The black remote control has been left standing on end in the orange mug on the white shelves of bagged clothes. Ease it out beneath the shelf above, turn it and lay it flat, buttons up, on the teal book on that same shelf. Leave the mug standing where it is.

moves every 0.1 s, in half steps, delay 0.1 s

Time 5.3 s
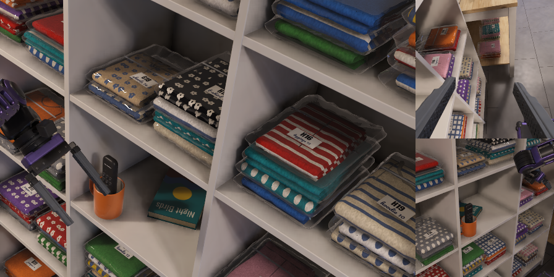C535 R471690454569561460436525428080e428622397

hold
R499504506499494502500e492496503
R497512516497486503500e477490508
R495528537492472503500e483492514
R493544558489454506500e506502516
R491552572482438507500e525508517
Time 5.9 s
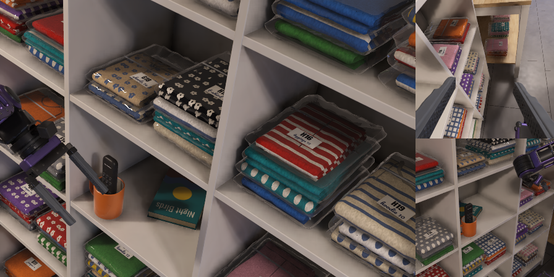C535 R470694460573561469447521417080e425620399

R489556576475430507500e531512520
R489556576471430503500e532514522
R490552570467430501500e532516522
R490546565462430497500e530514521
R490542559461432494500
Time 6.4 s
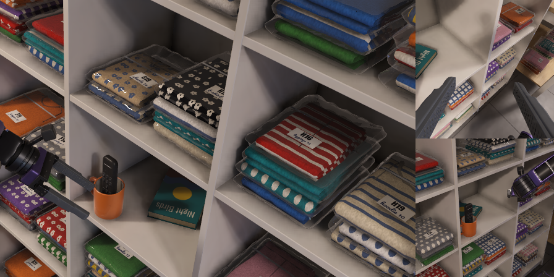C535 R467709480580560502508493401080e432623406

R490538554458436491500
R492534549457438488500
R492532544455440488500e520514519
R494528541456442486500e519512517
R494526541456444481500e512508518
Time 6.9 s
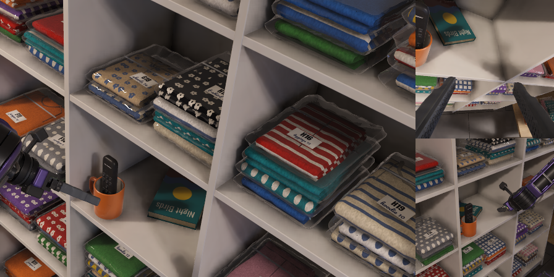C535 R465719494578558525557453433080e438627413

R493524536457446479500e507508520
R494522534455446479500e506506518
R493520532456446477500
R494520530456448477500
R494518530456450475500
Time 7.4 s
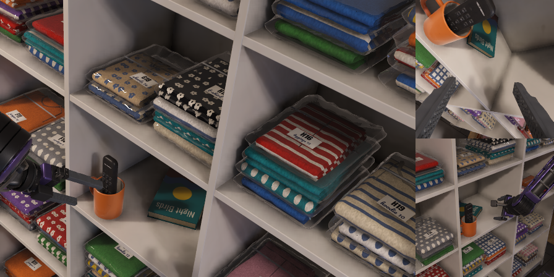C535 R463726504572556541562421499080e439628419

R496518529457450473500
R497518527457450473500e499502517
R495516526458452471500e498502514
R495514526458452471500e496502516
R495514526457452469500e491498516
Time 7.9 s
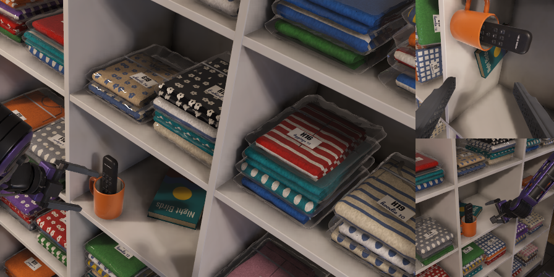C535 R462730511566556549531419550080e439629424

R497512523459452468500e491498516
R496512524459452468500e491498516
R497512523459452468500e489496515
R497514523459452468500e488498517
R497512523460452466500e489498515
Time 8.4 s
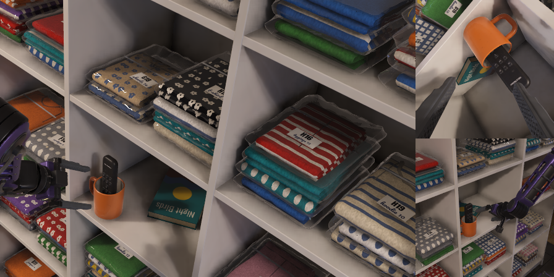C535 R461734518559558556473449582080e436628429

R497510523462452466500e488498517
R498510521463454465500e487498516
R497508518467456466500e489498515
R497508516471462472500e491498511
R499506513478474480500
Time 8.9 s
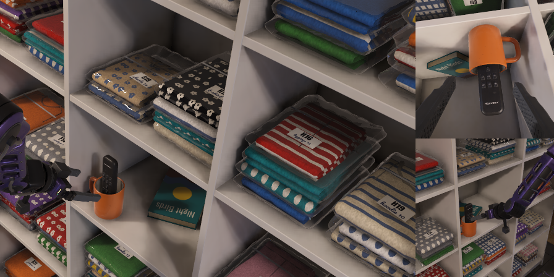C535 R461736524553560560430491571080e433628433

R499504508486482487500
R500502504494490493500
hold
R500500500
hold
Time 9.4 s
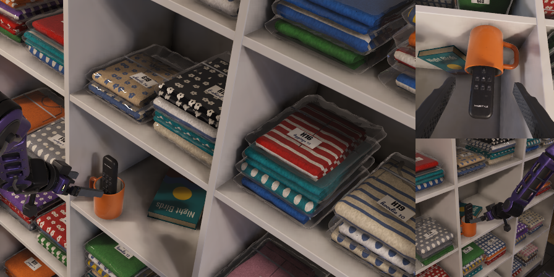C535 R461737525552560561424500565080e432628434

hold
R506502507
R514504517
R528506531498502499500
R540508543
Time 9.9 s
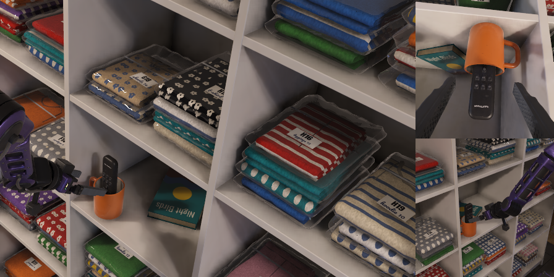C535 R464737529552560560424500565080e434630436

R541508546
R537506542
R526504531e519520512
R516504518
R509502508
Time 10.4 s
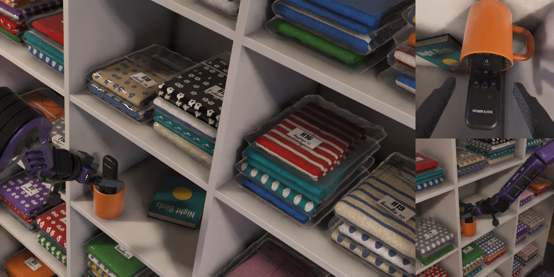C535 R473739538552560560425501566080e439635441

hold
hold
R500500500500500500460
R500500500500500500460
R500500500500500500460
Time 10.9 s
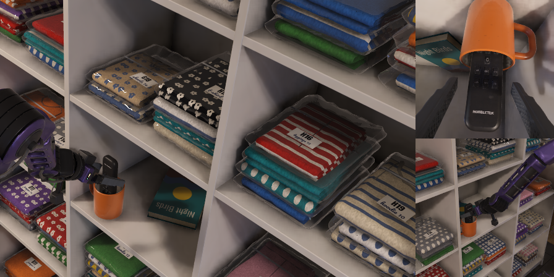C535 R473739539552560560424500566060e439636442

R500500500500500500460
R500500500500500500460
R500500500500500500490
R500500500500500500490
R500500500500500500490
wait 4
R500490500
R498478499503500499500
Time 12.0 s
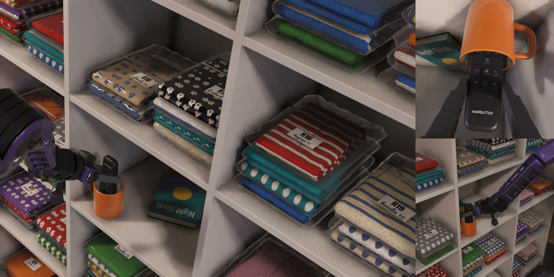C535 R473739539552560560424501566045e439636442

R499460497503500497500
R499444497503500497500
R495432496504500495500
R495428496504500495500
R495426496504500495500e454466470
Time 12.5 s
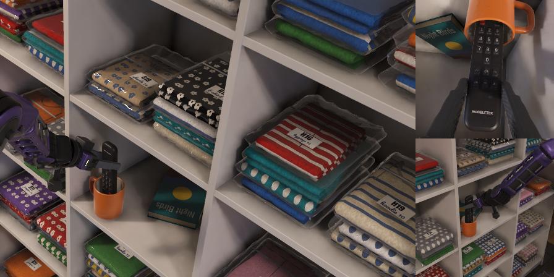C535 R472725538554557562424501565045e431629437

R494428493508504497500e459470468
R498446484521514511500
R507470475538526527500
R516492472550534541500
R521506472557538550500
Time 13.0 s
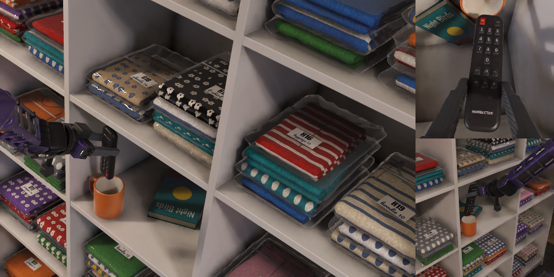C535 R472712533557550565436477573045e423622428

R528518475559540556500e574530464
R532526481557542559500e594546464
R538534488557540561500e600560464
R542538494554538562500e602572465
R546544500551540563500e601586467
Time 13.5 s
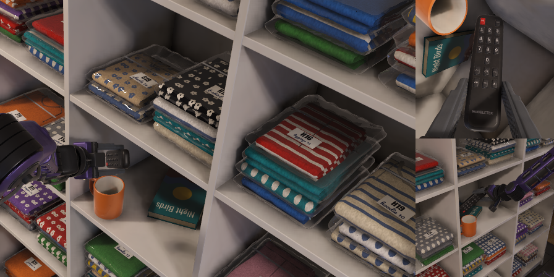C535 R481719528557545569493419558045e443631418

R548548505549540564500
R549552512547540563500
R551554517544540564500
R553558525542542564500
R553558529541542563500e556614500
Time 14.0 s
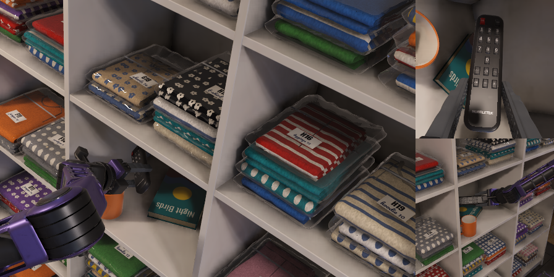C535 R495733531555549568560420509045e467657412

R553560533539544562500
R553558538538546560500
R551558543535546556500
R548556545531544555500
R541546541526538546500
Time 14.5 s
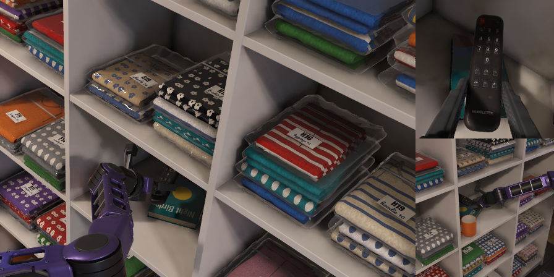C535 R511751543553558562584476451045e479690419

R531534535522530535500e501560533
R520522524514522523500e499542523
R513510514509514515500
R506502507
R501500503
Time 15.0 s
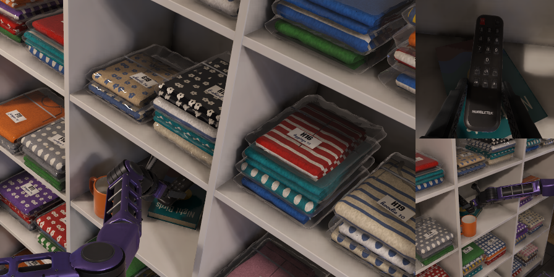C535 R516757548551562559575500434045e479700425

hold
hold
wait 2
R502502501500500500508
R503504503
R503508503
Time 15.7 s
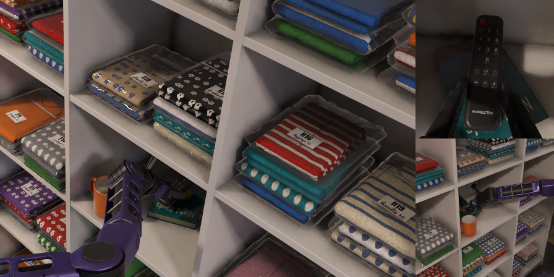C535 R516757549551562559576500435045e479700425

R503510503
R503510503
R502510501
R500510500
R498510499
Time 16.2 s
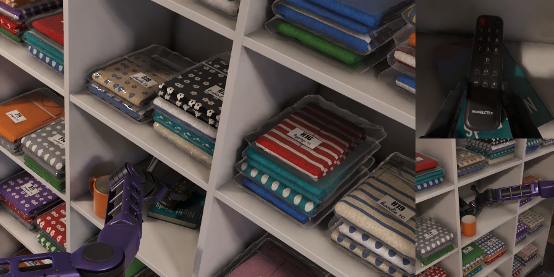C535 R517760550551562559576500435046e478702427

R498510499
R501510498
R500512500
R500510500
R500512500
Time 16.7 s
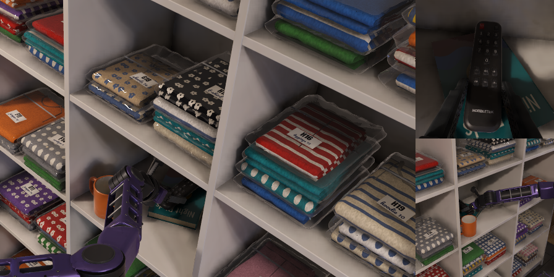C535 R517762549551562559576500435046e478703427

R500510500
R500510500
R500512500
R500516500
R500500500
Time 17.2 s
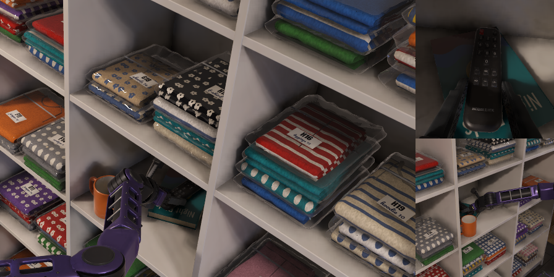C535 R517763549552561560576499435046e478704427

R500500500499500502500
hold
hold
hold
hold
R500502500500500500510
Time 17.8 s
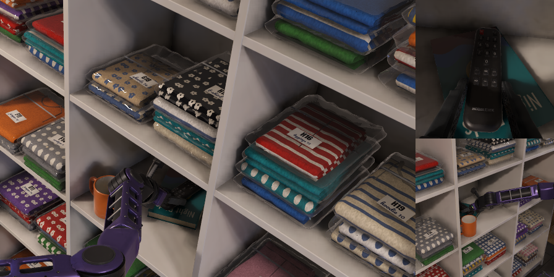C535 R517763549552562559576500435046e478703427

R500502500500500500509
hold
hold
R497496497502500501503
R491490490
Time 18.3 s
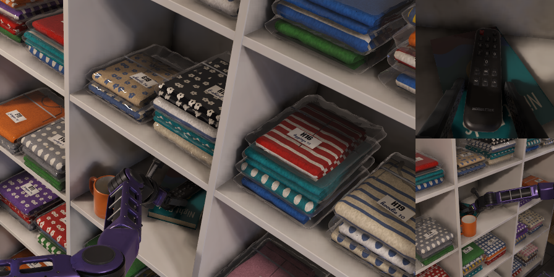C535 R516763549552561560576500435058e478703426

R486472477499500502522
R478454460497498501500
R468442443497496501500
R460440426497496503500e503450427
R449448420e500458419
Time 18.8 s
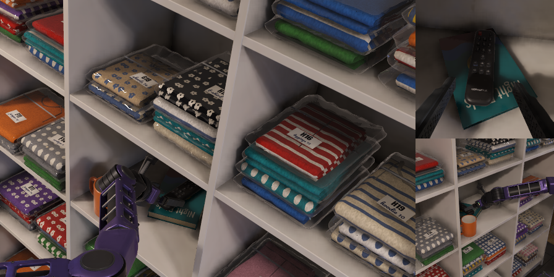C535 R509751536550563560577500436080e480693413

R435464418500500500500e496468422
R425478425503502499500e495482430
R423492435503502497500e495496446
R437500449503502497500e496504464
R458504467e498506480
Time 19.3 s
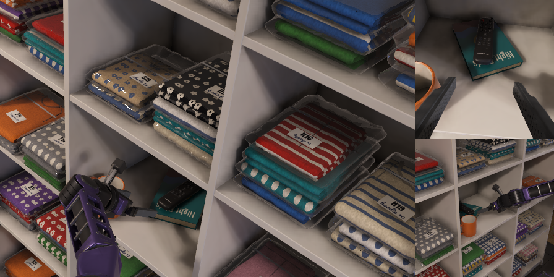C535 R492746519551561560576500435080e479689398

R475504483501502498500
hold
R498500499500500500500
hold
hold
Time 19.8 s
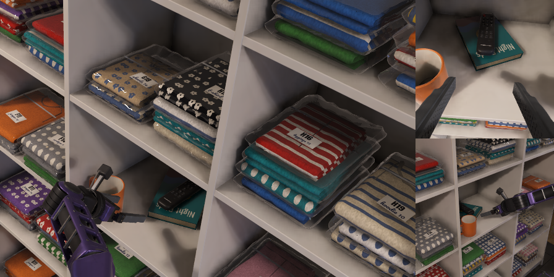C535 R487746515552560561576500435080e479690395

hold
hold
hold
hold
hold
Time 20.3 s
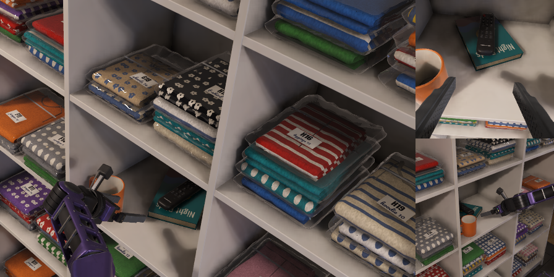C535 R487746515552560560576500435080e479690395

hold
hold
hold
hold
hold
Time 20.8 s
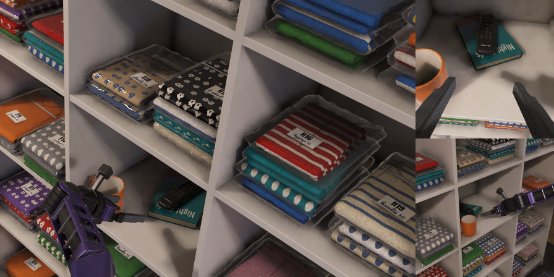C535 R487746515552560560576500435080e479690395

done
